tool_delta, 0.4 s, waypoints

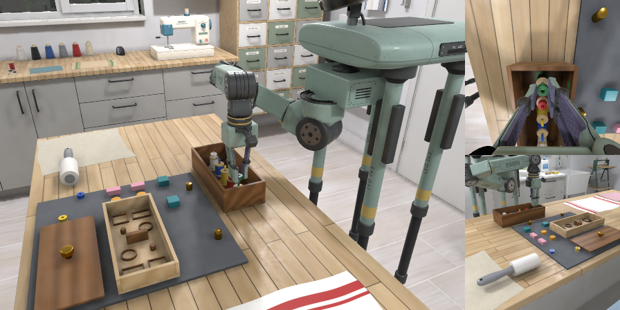R 18 492 867, 0 100 0, -92 0 -39, 19. Base. Camera 585, 0 45 89, 100 0 0

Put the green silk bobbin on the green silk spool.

R499500508500500500494 B500500500
